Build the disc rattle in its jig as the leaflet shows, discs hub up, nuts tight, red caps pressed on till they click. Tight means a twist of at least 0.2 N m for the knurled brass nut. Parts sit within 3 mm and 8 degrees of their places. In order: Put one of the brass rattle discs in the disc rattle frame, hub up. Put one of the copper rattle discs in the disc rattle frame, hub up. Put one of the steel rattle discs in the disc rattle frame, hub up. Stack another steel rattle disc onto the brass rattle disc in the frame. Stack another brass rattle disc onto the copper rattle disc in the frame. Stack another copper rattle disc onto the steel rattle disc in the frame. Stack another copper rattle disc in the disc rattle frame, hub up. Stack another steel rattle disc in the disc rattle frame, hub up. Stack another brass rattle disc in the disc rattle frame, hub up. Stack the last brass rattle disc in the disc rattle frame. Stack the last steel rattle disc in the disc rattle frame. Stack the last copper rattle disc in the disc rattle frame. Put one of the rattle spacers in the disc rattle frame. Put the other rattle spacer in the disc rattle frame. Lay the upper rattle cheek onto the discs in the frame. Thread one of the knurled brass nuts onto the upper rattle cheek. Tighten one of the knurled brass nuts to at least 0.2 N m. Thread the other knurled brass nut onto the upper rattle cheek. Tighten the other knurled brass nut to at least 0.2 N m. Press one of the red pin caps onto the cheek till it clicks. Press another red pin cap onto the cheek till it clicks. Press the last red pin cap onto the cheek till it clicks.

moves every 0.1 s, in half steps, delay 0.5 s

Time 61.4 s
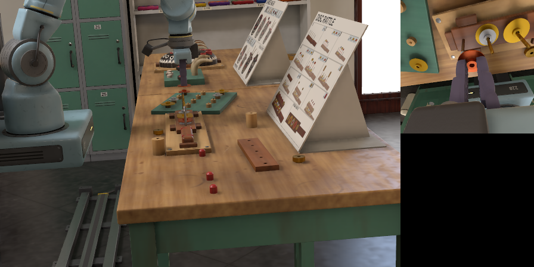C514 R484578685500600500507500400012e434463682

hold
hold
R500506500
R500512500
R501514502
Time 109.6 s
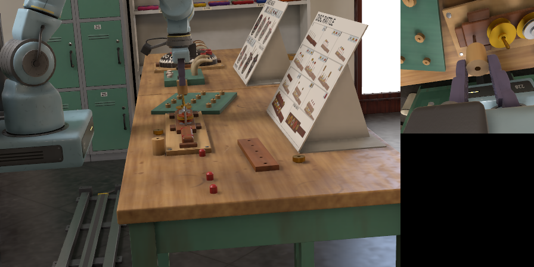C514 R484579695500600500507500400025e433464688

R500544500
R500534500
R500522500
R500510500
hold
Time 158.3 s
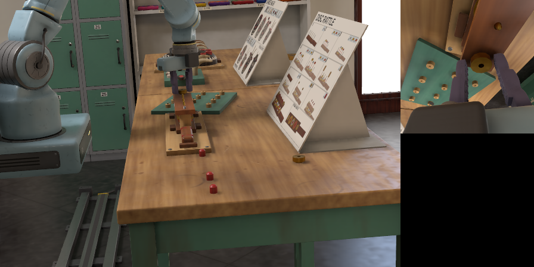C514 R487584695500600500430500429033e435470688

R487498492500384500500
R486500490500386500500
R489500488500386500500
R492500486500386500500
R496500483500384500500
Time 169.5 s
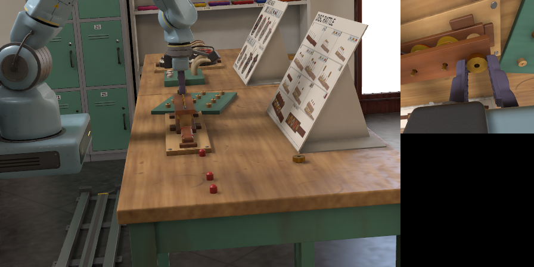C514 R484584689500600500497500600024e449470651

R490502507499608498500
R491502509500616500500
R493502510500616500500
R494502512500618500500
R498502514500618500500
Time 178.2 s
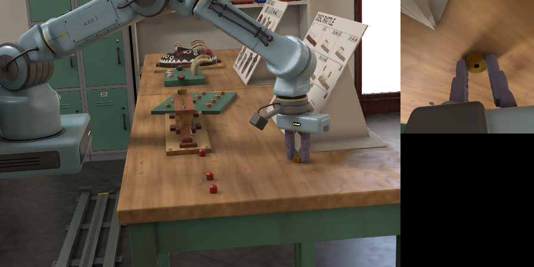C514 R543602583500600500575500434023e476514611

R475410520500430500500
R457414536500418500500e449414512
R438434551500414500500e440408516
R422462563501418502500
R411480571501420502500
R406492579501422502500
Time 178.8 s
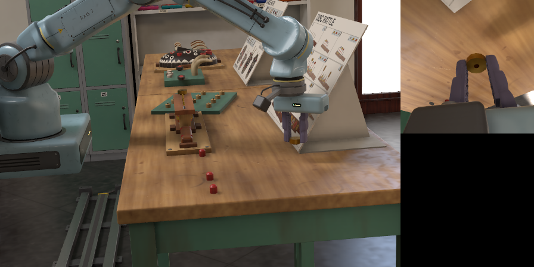C514 R540587585501600500593499463023e470503611

R404498583500422500500
R405500587500420500500
R410500591501418502500
R416500596501422502500
R426500599501428502500
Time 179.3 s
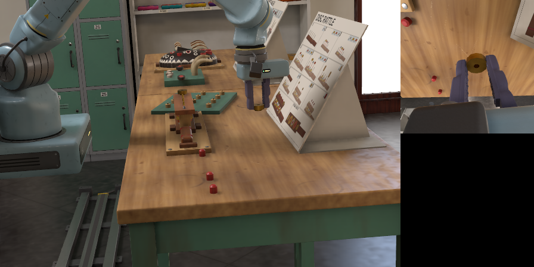C514 R519577602501600500592500539023e452480616

R437502601501426502500e471476521
R448504593501424502500e482490498
R463510568500446500500e495500489
R479518542500474500500e508504497
R491514521
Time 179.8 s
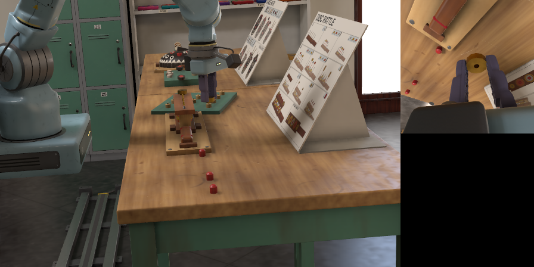C514 R496577627501600500542500591023e438468623

R497506507
R500500500503500500500
hold
R500500500500500500500
hold
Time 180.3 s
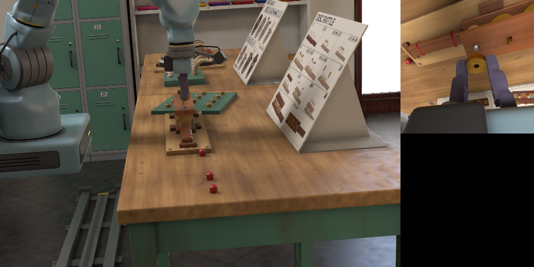C514 R487579643501600499502501600023e436466623

hold
R499510498
R494520499
R496520501
R498514501
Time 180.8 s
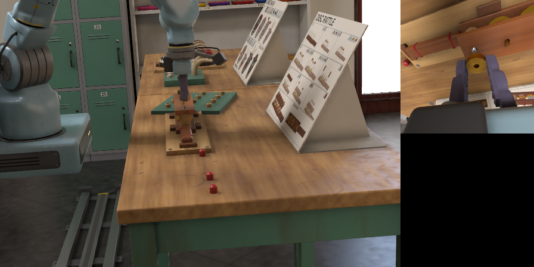C514 R487579643500600500502500600023e437467623

R502508499
hold
hold
R497502500500530500500
R494504502500562500500
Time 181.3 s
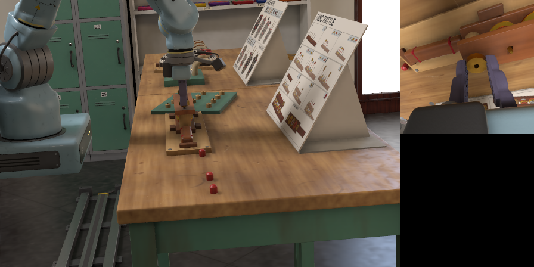C514 R486583643500600500502500600023e438468623

R492504503500588500500
R492504506500608500500
R491504509500618500500
R493504510500616500500
R495504511500616500500
R498502511500618500500
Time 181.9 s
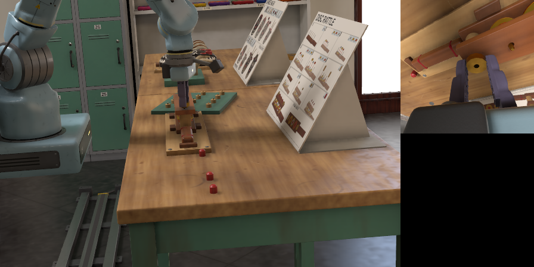C514 R485583643500600500531500595023e439467627

R501502512500618500500
R504502512500618500500
R505502511500618500500
R509502509500618500500
R510502507500616500500
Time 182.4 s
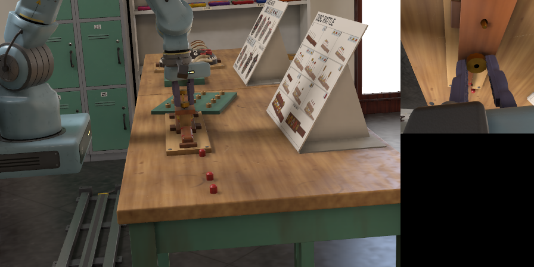C514 R483583645500600500598500518023e439464638

R512502506500618500500
R512502504500618500500
R513502501500618500500
R513502498500618500500
R511502495500618500500
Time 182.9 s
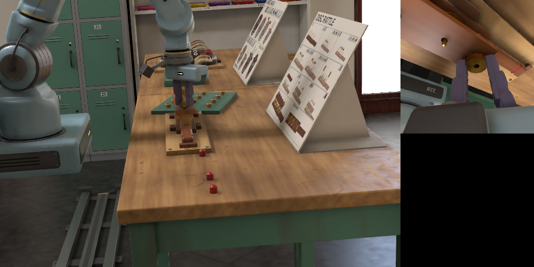C514 R485583648500600500561500421023e440464648

R510502493499618498500e509510543
R509502491500618500500e510512545
R506502491500618500500
R505502489500618500500
R502502489500618500500
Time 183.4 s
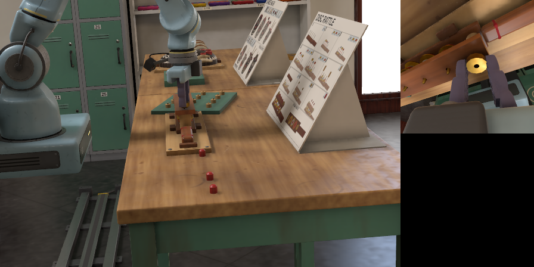C514 R487583648500600500468500405023e442465655

R499502488500618500500
R496502491500616500500
R494502492500616500500
R493502493500616500500
R491502494500616500500
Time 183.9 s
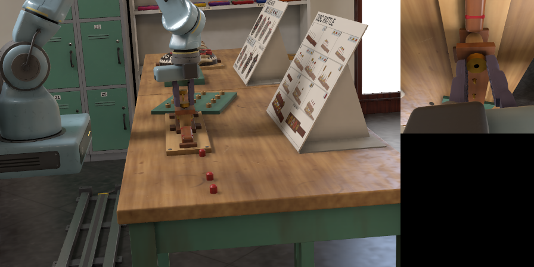C514 R489583646500600500401500486023e444468666

R489502498500616500500
R488502501500618500500
R490502503500616500500
R491502504500612500500
R493502507500596500500
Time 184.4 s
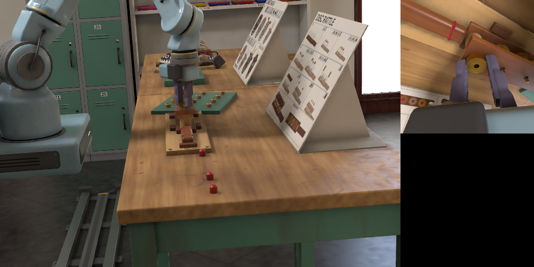C514 R488584643500600500451500587023e446473681

R495502506500574500500
R498502504500542500500
R500502503500514500500
hold
hold
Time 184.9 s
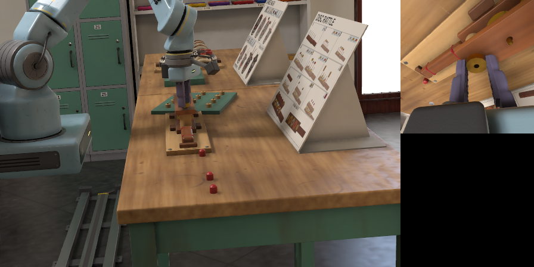C514 R485584643500600500545500589023e448481694

R501502502500498500510
hold
hold
hold
R500502500502490499500
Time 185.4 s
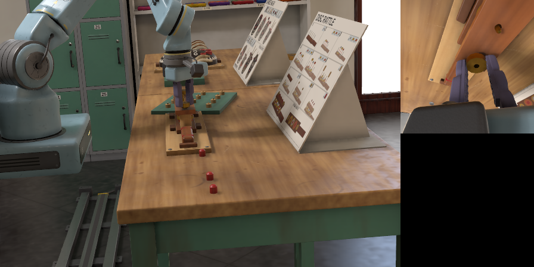C514 R484584644500600500574500568023e449485700

R499502496502476499500
R501500494500452500500
R505498494500428500500
R510500493500406500500
R514500495500392500500
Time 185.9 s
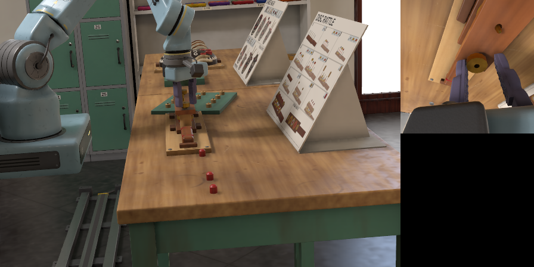C514 R484584644500600500574500568033e449485700

R516500498500386500500
R516498501500386500500
R513500505500386500500
R510500507500386500500
R510500510500384500500
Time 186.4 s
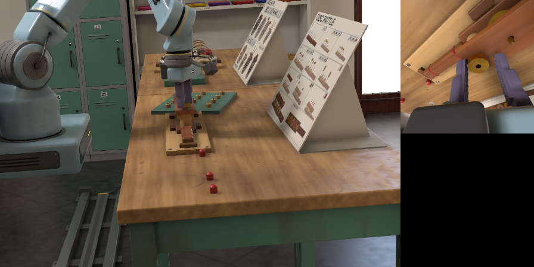C514 R485584642500600500519500598033e448477688

R509498513500386500500
R506498515500384500500
R500500514500386500500
R498500514500384500500
R495500513500384500500
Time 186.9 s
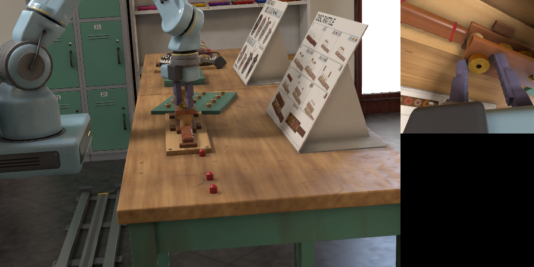C514 R489584643500600500422500563033e446471674

R492500513498386501500
R489500513498386501500
R487500509500384500500
R486500505500386500500
R486500500500386500500
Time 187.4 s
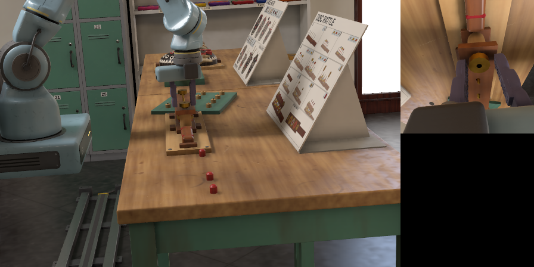C514 R490584647500600500405500469033e444468665

R484500499500384500500
R485500496500386500500
R485500493500384500500
R487500489500384500500
R491500487500384500500
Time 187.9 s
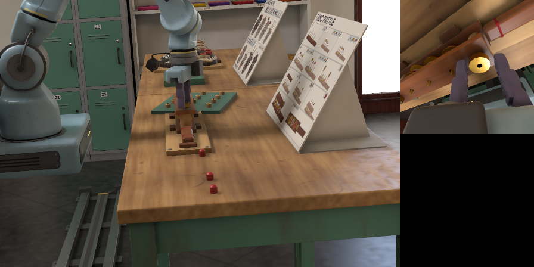C514 R487584649500600500482500402033e441465656

R494500487500386500500
R497500485500384500500
R500500483500384500500
R503500483500384500500
R507500485500386500500
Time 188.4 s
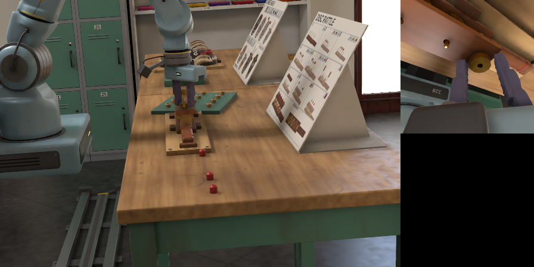C514 R483584648500600500579500439033e439464645

R511500487501384502500
R513500491500390500500
R513500494500400500500
R508500497500422500495
R507500500500454500500
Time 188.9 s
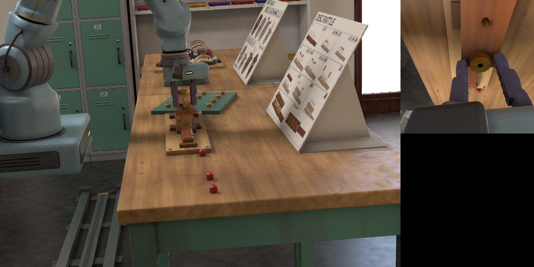C514 R483583644501600500591500542033e438465634

R505500504500474500500
R503500505500482500500
R501500502500486500472
hold
hold
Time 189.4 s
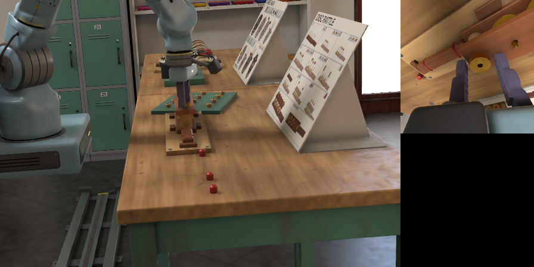C514 R486583642501600500515500599029e439468623

hold
hold
hold
R497500500500516500500
R496502501500544500500
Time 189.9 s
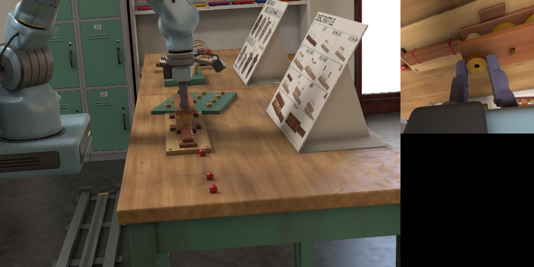C514 R486583643501600500501500600024e439468622

R492502503500574500500
R491502504500598500500
R490502507500612500500
R491502509500616500500
R493502510500616500500
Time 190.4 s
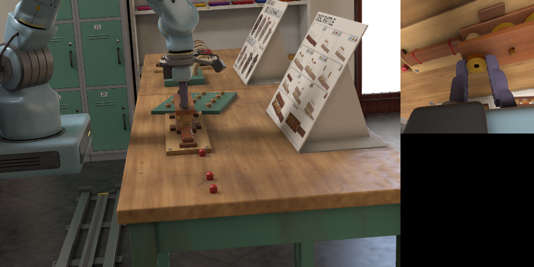C514 R486583643501600500511500599023e439468624

R494502512500618500500
R496502512500616500500
R499502513500616500500
R502502513500616500500
R505502511500616500500
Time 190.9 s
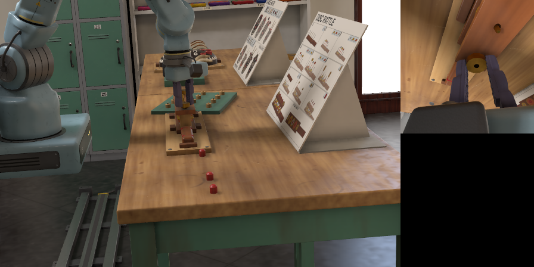C514 R484583644500600500582500557023e438465632

R507504510500616500500
R509504509500616500500
R510504507500616500500e510504545
R511504505500616500500e511506543
R511504502500616500500e512508541
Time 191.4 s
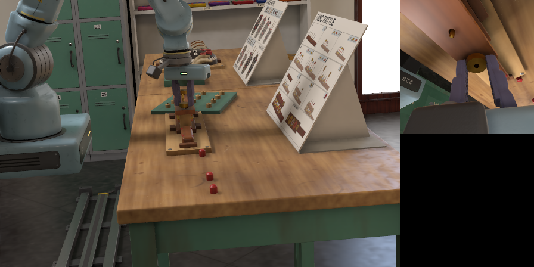C514 R484583647500600500588499453023e439464643

R512504499500616500500
R510504497500616500500
R509504496502616499500
R507504493502616499500
R506504491502618499500
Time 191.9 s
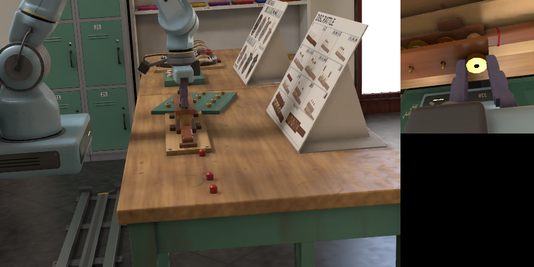C514 R486584648500600500499500400023e441465653

R503504490500616500500
R500504490500614500500
R499504491502616499500
R496506491502618499500
R494506492500618500500
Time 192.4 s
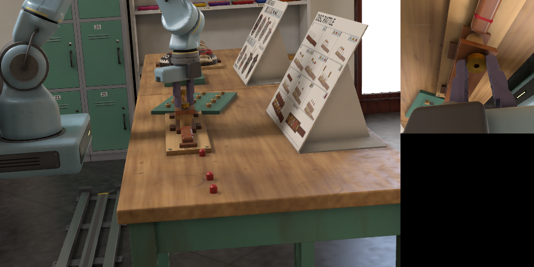C514 R489584647500600500406500465023e444467665

R493506493500616500500
R490506497500616500500
R489506498500616500500
R488506501500616500500
R490506503500616500500
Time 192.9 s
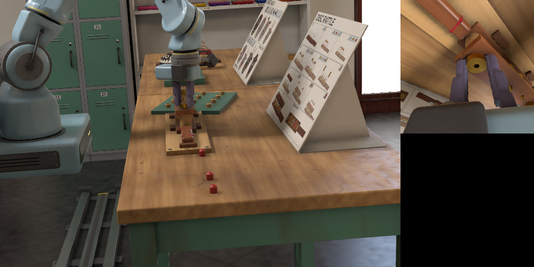C514 R488584644500600500426500567023e446471676

R491506504500606500500
R493506505500588500500
R496506505500560500500
hold
R500506500500506500500
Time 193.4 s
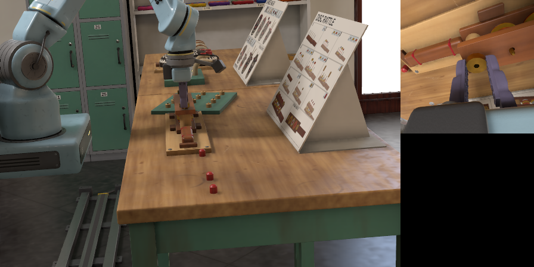C514 R485584643500600500525500597023e448479691

R500506500
hold
R500500500
hold
hold
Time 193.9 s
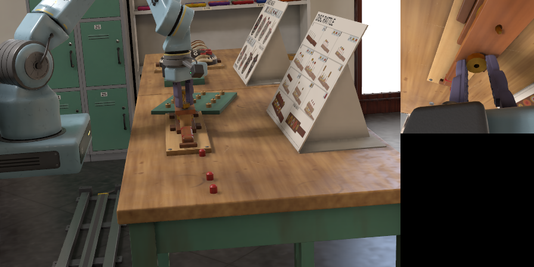C514 R484584644500600500573500568023e449485699

hold
R500500500500500500510
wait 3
R500500500500494500500
R499500496500480500500
R500500493500458500500
